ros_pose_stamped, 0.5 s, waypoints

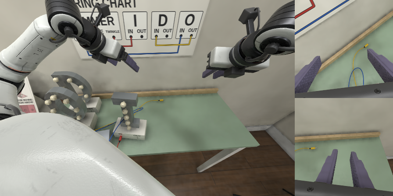R 586 46 338, 60 28 -75, 42 -91 0, 31. L 439 381 343, 66 9 -75, 12 -99 -1, 111. Base. Head 35 45. Camera 137 47 571, 58 41 -71, 57 -82 0
right_pose: {position: {x: 0.5860, y: 0.0464, z: 0.3384}, orientation: {x: -0.912, y: -0.203, z: -0.348, w: 0.076}}
right_gripper: {position: 0.0306}
left_pose: {position: {x: 0.4389, y: 0.3807, z: 0.3427}, orientation: {x: -0.933, y: -0.056, z: -0.355, w: 0.026}}
left_gripper: {position: 0.1110}
base: {forward: 0.0000, left: 0.0000, turn_left: 0.000}
head: {pan: 0.609, tilt: 0.784}

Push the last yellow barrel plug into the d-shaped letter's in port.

right_pose: {position: {x: 0.5857, y: 0.0468, z: 0.3387}, orientation: {x: -0.912, y: -0.203, z: -0.349, w: 0.077}}
left_pose: {position: {x: 0.4250, y: 0.3832, z: 0.3027}, orientation: {x: -0.925, y: -0.187, z: -0.305, w: 0.125}}
left_gripper: {position: 0.0310}
base: {forward: 0.0001, left: 0.0000, turn_left: 0.000}
head: {pan: 0.608, tilt: 0.784}
